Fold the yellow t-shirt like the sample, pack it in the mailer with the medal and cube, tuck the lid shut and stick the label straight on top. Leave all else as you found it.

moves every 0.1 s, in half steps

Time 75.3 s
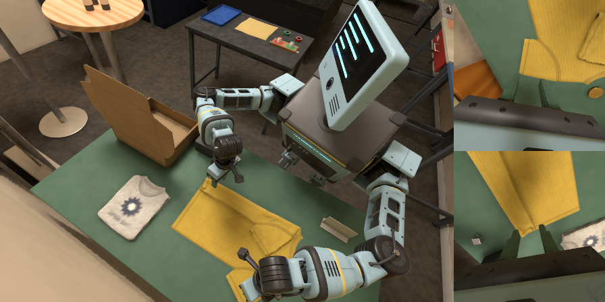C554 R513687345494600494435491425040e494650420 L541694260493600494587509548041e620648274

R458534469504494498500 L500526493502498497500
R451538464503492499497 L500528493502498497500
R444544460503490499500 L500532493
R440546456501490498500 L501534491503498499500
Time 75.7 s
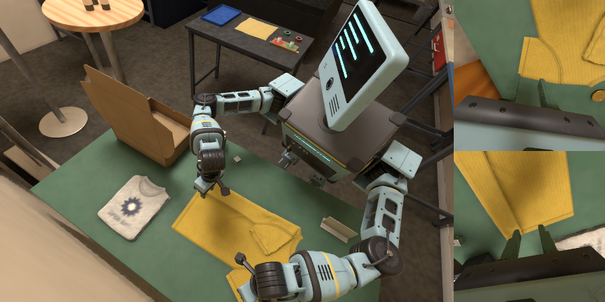C554 R501697336497600496440495420037e495654415 L541702259496600495587506550038e619651275

R438550452501490498500 L499536490504498498500
R435550453503490499497e516512454 L497536489504498498496
R435550453503490499500e520510447 L499538490502498497500
R437546454503490499500e525512445 L501534491502498497500
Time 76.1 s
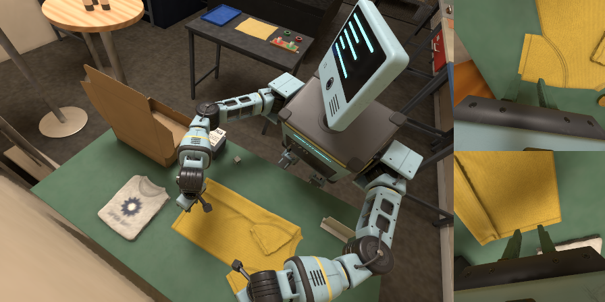C554 R489707327499600498445498416034e498658405 L540708256498600498586503551034e616655276

R444544458503492499500 L500532493502498497500
R447538460500492500500 L500530493502498497500
R455534467500492500500 L500526493501498498500
R465526473500494500500 L501520494501498498500
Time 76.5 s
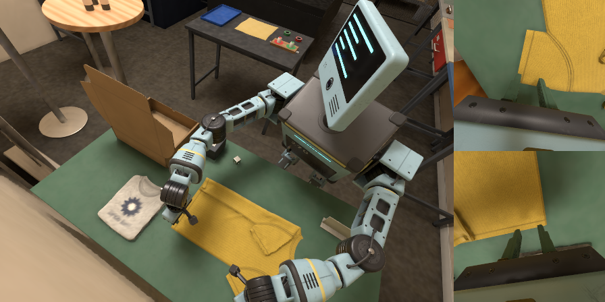C554 R477717318501600500451500413034e505661391 L540716255500600500585500552034e614659278

R480514483 L499510497
hold
hold
hold
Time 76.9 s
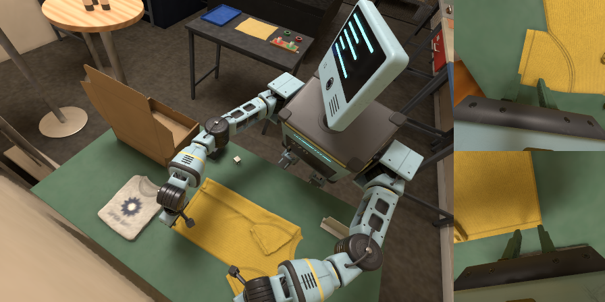C554 R475718317500600500452500413034e508661387 L540716255501600500585500553034e613659279

R499512497 L501514498
R498526496502500501500 L501528498
R498532496 L500534500502498501500
R496528495 L500530500
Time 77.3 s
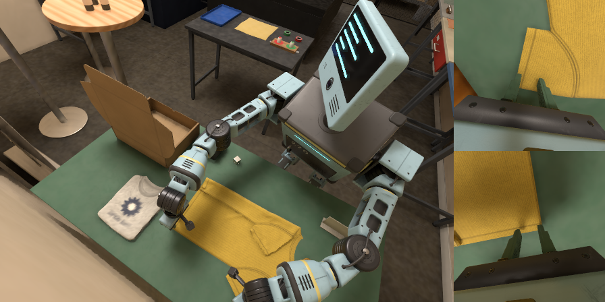C554 R475722316500600500452500413034e510663385 L540721254500600500585500553034e613662279

R498518496 L501518498499500502500
R501506498
L502500501
hold
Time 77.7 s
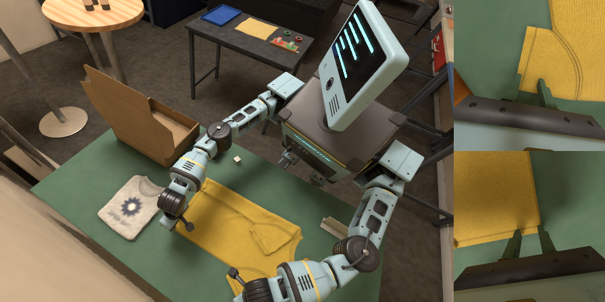C554 R474724316500600500452500413034e511664383 L540723254499600500585501553034e614663279

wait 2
R500502500 L500502500
R500506500 L500504500
R500508500 L500506500
R500506500 L500504500
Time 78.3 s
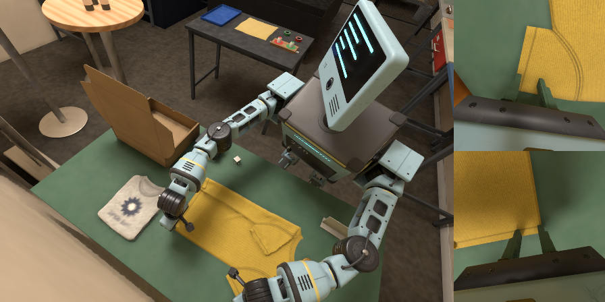C554 R474725316500600500451500413034e511665383 L540724254499600500585500553034e614664279

R500506500 L500504500
R500508500 L500506500500500500497
R500508500 L500508500
R500508500499500502497 L500506500501500498496
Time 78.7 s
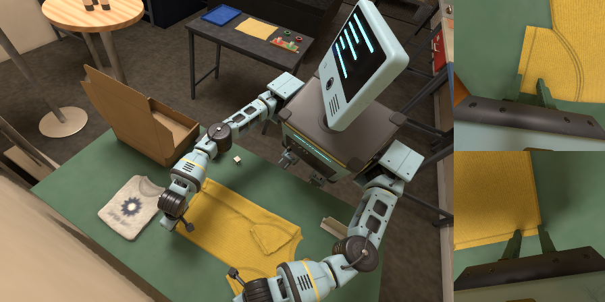C554 R474727316500600500451500413034e511665383 L540725254499600500585501553031e613664279

R500508500
R498510499 L500506500500500500503
R498510499 L500508500
hold
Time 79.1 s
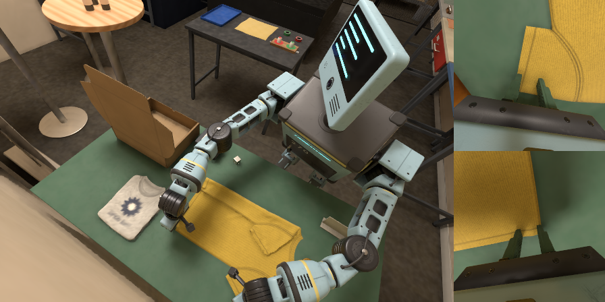C554 R474727316499600500451500413031e511666384 L540725254499600500585501553032e613664279

hold
R498508499
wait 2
R500508500500500500497 L500506500501500498496
L502506501
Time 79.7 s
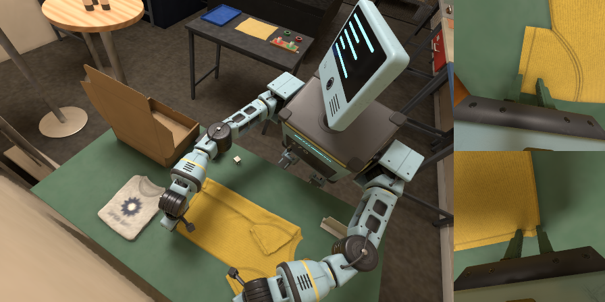C554 R475727316499600500452500413028e511666384 L540725255499600500585500553028e613664279

R499508502500500500496 L503508502500500500496
R501508503
R501508503500500500497 L504506500501500498497
R501510503
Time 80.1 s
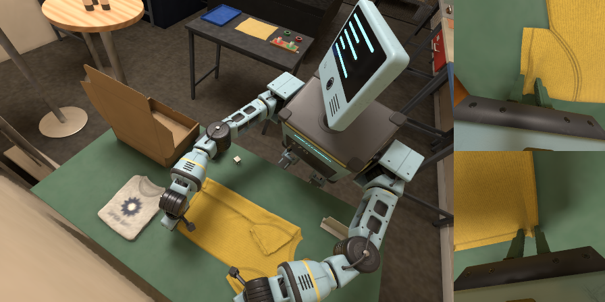C554 R475727317499600500452500412021e510666385 L541725255499600500585501553022e614664279

R501510503500500500497 L503508502501500498496
R501508503
R501508503500500500497 L504508500500500500497
R502510504 L504508500
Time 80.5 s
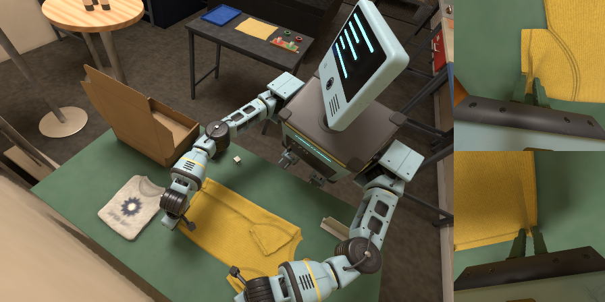C554 R475727317499600500452499412015e509666386 L541725255499600500585501553015e615664278

R501510503501500498496 L504508500501500498496
R501508503 L503508502
R501508503500502500497 L503508502501498498497
R501508505
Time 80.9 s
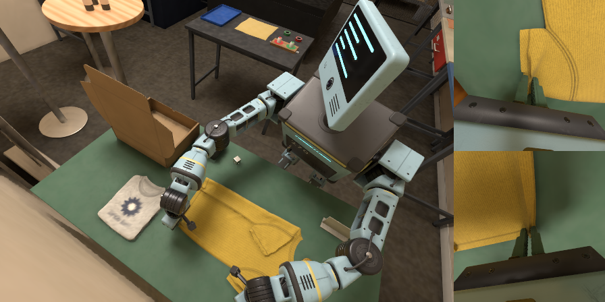C554 R475727318499600500451500413009e509666387 L542725256499600500585501553009e616664277

R502508504500500500497 L505508503501500498497
R501508503
R501510503 L504506500
R500508504 L504506500
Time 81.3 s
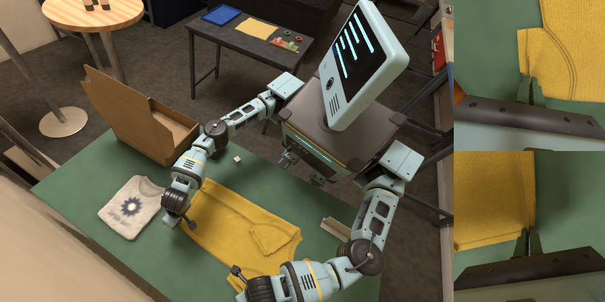C554 R476727318499600500451499413005e508666388 L543725256500600500585500553005e616664277

R501508505 L504508500
R501508505501500498490 L503508502500500500490
L503508502
R501510503
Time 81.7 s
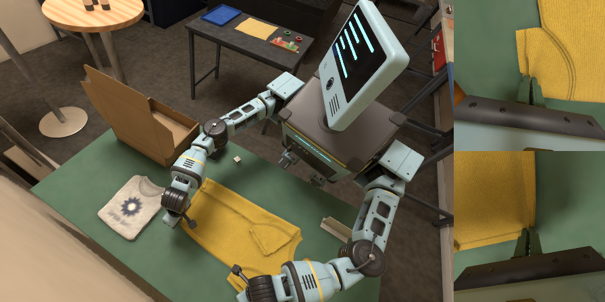C554 R476727319500600500452500412004e507666389 L543725256499600500585501553004e618664276

L503506499
R499508502
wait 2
R501506503 L504500505501498498500
R502504504 L508492510501494498500
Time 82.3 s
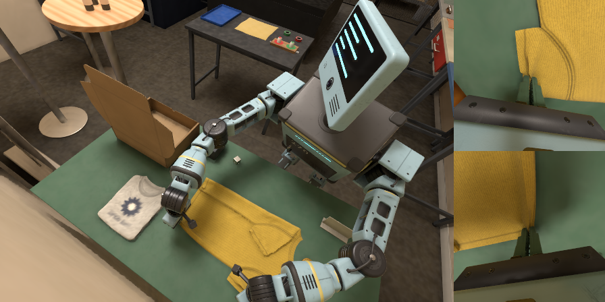C554 R476727319500600500452500413004e507666390 L543724256499600500585501553004e618664276

R501502505 L509486512501492498500
R501500505500500500500 L508480514500494500500
R501498505499500502500 L509478517500494500500
R502496504 L509478517500492500500
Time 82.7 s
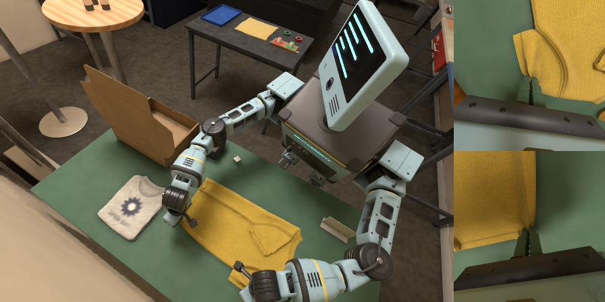C554 R477726320499600500452499412004e506667392 L545720260500600500582500558004e621662274

R502494504497500501500 L510478518500490500500
R502494504 L512476519500490500500
R501494505497502501500 L511476520497490501500
R503492506497500501500 L513476521497490501500
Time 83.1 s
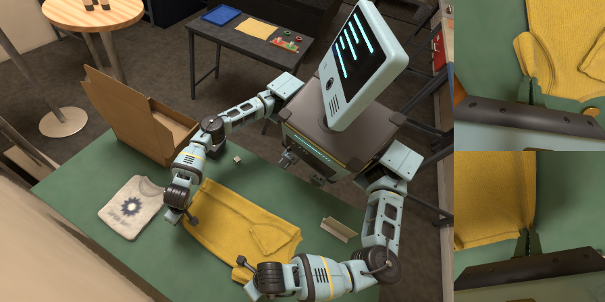C554 R477725321498600498451498413004e504666394 L548715264499600499577501563004e625660272

R503492506496500502500 L515474525497488501500
R506494506496500502500 L514472527499486502500
R505494507495500501500 L515472530498486503500
R504494509495500501500 L517472531496484502500e517480491
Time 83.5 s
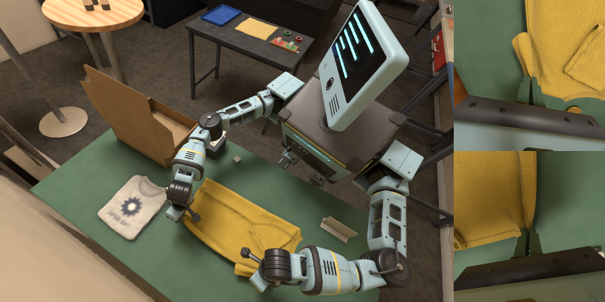C554 R478724322497600495451494413004e501666399 L551709270498600496571504571004e629658269

R504494509494500503500 L518472533494482503500
R507494509493500505500 L519474534494482503500
R506494510493500505500 L519476534495482504500
R506496510492500502500 L519478534494480506500
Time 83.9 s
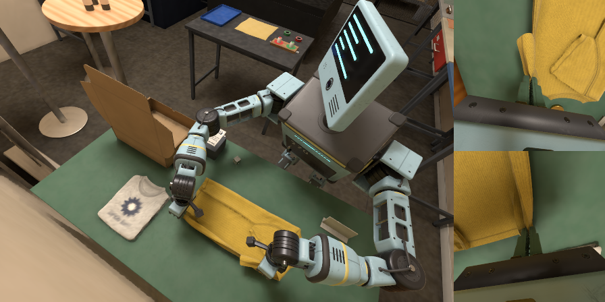C554 R479722324493599490452488413004e498667406 L555704277496600491560510579004e633654268

R506496510491500504500 L519482534491480507500
R506496510490500506500 L520488537491480507500
R506498510490500506500 L518492536490480508500
R507500509489500503500 L518498533490482508500
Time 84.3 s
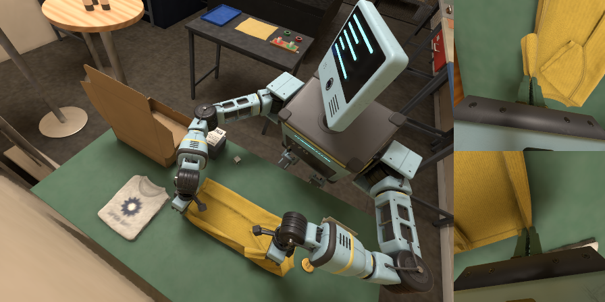C554 R480721327490598483452480414004e496668413 L560700285491598483547519586004e636653267

R505500507488500505500 L517504531490484508500
R504502509490500506500 L517510531489484510500
R503502506490500506500 L516512528489484510500e503498499
R503502506488500505500 L516516528492484509500
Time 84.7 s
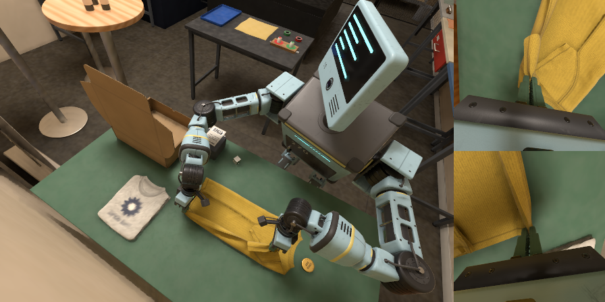C554 R481721328486596475453471416004e495669419 L563702291487596474534529590004e637653266

R503504506488500505500 L514518527492486509500
R505506507490500506500 L515522525490486508500
R503504506490500506500 L514522524492488509500
R503502506491500504500 L512520523493490508500
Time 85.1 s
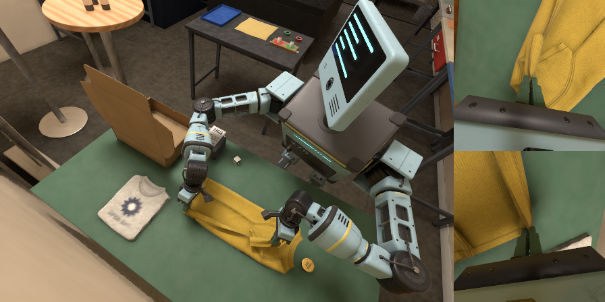C554 R482722330482593467455462419004e494671425 L566706297483593467522536591004e636655267

R501504505494500503500 L513522521493490508500
R504504505494500503500 L514522520493490508500
R502504504494500503500 L512522519496492507500
R502502504494500503500 L509522519496492507500
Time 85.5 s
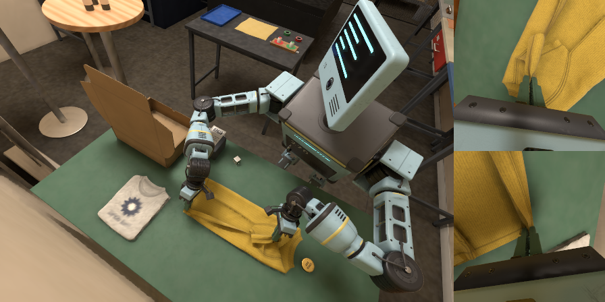C554 R483723331480590462455457421004e494672429 L569711301480590462513541590004e634658267

R502504504494500503500 L510522518497492505500
R502504504494500503500 L511520516495494504500
R502504504496500502500 L510518515495494504500
R502502504496500502500 L507518516497494505500
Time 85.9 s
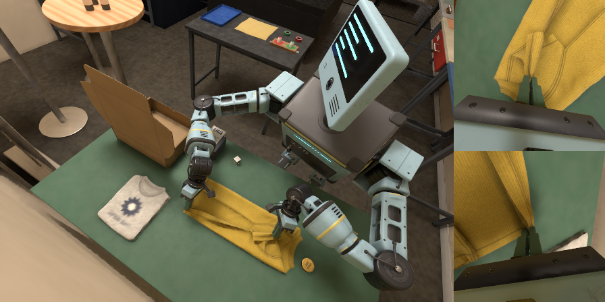C554 R483723332478588459456453423004e494673432 L571715305479588458508544589004e632662269

R502502504496500502500 L508516514497496505500
R501502503496500502500 L507514511498496503500e494508503
R502502501497500501500 L505510507e495500501
Re498494503
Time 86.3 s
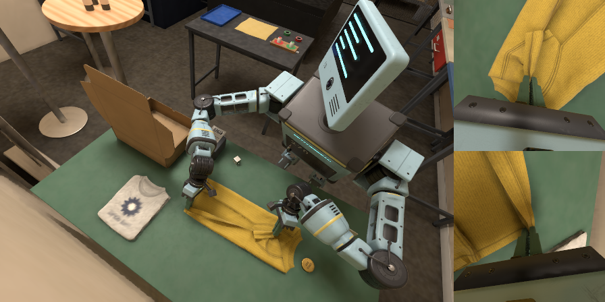C554 R484724332477587456457451424004e494673433 L573719307477587456503546589004e630664269

hold
hold
hold
R502500504504498498500 L501500503503498499500
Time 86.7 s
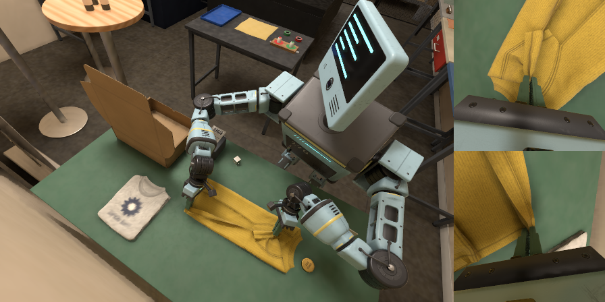C554 R484724332477587456457451424004e494672433 L573719307477587456503546589004e630664269

R503500506510498494500 L503502506508498498500
R504500509513500494500 L505502507512498495500
R504500509513500494509 L507502509513498494500
R504500509513500494500 L507502509515496495500
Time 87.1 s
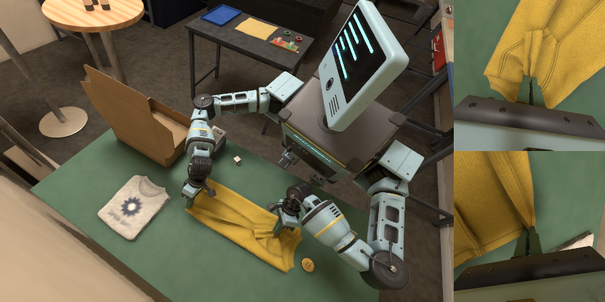C554 R485724334481591463456459420005e493671431 L574719309481591463504539592004e632664269

R504500509513500494515 L504502509515496495514
R506502510513500494504 L504502509516498493506
R504502509514500492492 L506502510516498493506
R506500510516500493500 L506502510516498493497
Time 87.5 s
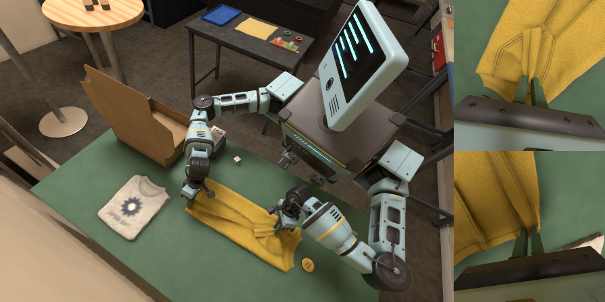C554 R486724336486595473454470417011e493670428 L575719311486595473503528596012e634665268

R506500510516500493509 L503502511516498493507
R506502510516500493500 L505504512514498492500
R506502510514500492505 L506502513516498493510
R507502511514500492500 L504500514516500493500
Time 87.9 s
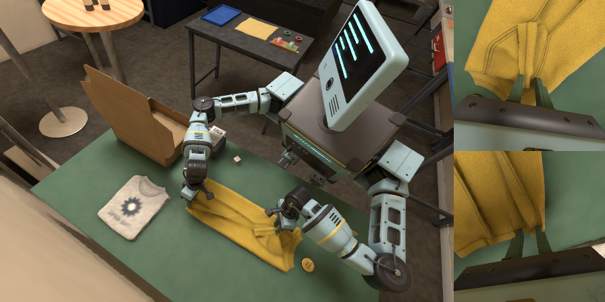C554 R487724338492598484453482414025e494669425 L576720314492598484503516599025e635667268

R506502513516502493500 L504500514516500493500
R506502513516500493500 L504502516516498493500
R507500511513500494500 L504502516514498492500
R508500514513500494500 L503500515514500492500
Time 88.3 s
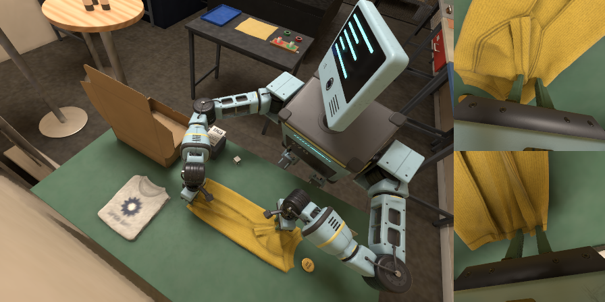C554 R488724341497600493452492413025e494668421 L577720317497600494503506600025e635668268

R507500516511500493500 L502498517513500494500
R508500514510500494500 L504498516512500495500
R510500515509500496500 L503500518510500494500
R510500515509500496500 L503500518510500494500
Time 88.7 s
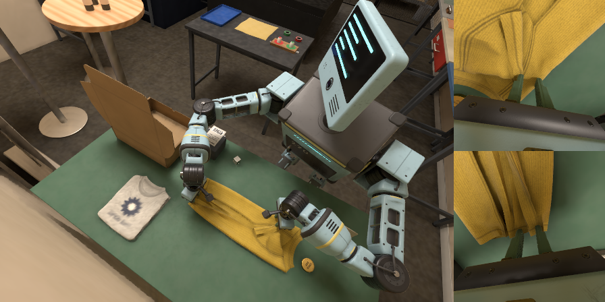C554 R490724344501600502452502412025e494668420 L577720321502600504503496600025e635670268

R508500518509500496500 L503498518510500494500e494498503
R509500517509500496500 L503496518509500496500
R509496517507500495500 L502494517506500497500
R508480510 L503482511
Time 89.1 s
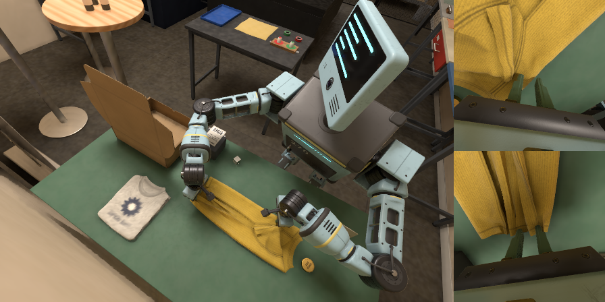C554 R492724348504600508452509413025e494668420 L578719325505599511503489599025e634670269

R506462506499500502500e496480507 L501466505500500500500
R506454501496500502500e495474509 L501458503496500502500
R507456500495502501500 L502458501
R515464497497504501500 L504466489497502501500
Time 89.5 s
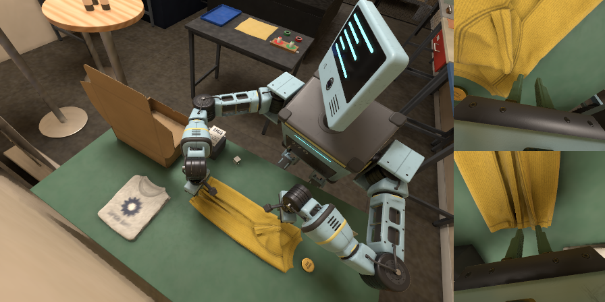C554 R494715348503600506452507413025e493663422 L579711325504599509503490599025e633665269

R527470493499508502500 L507474472497504501500
R539468488499512502500 L511474458496506502500
R548462486497514501500 L512468452496508502500
R552456486496516502500 L513464445496510502500
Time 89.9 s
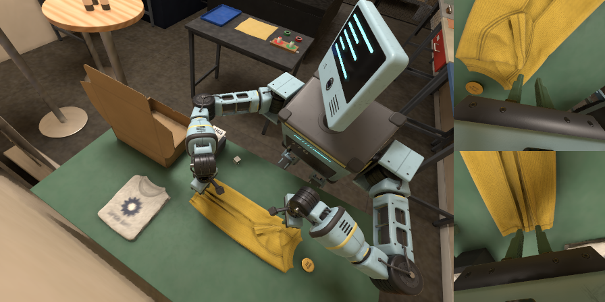C554 R500709347503600505446506416025e493661420 L580706319503600507507493600025e639661266

R555454486496516502500 L514462441495510504500
R556454484497516501500 L515460439494508503500
R556454484497518501500e506474474 L517460440495508501500
R552456486497516501500e506472478 L513462445496510502500
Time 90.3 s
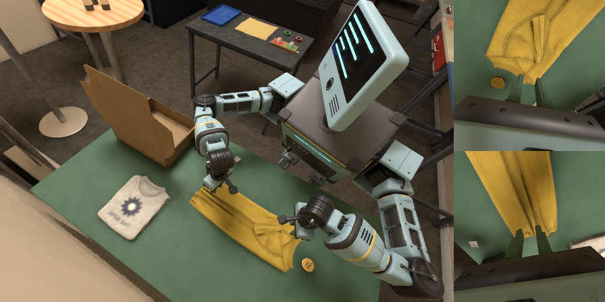C554 R514697343501600502434502425025e494656416 L584696304502600503515497599025e648657264

R547460488496514502500e507468476 L513466450496508502500
R541466489497512501500e508458479 L512472456496506502500
R533474491499510502500e506466485 L509478466496506502500
R517484494 L504486481
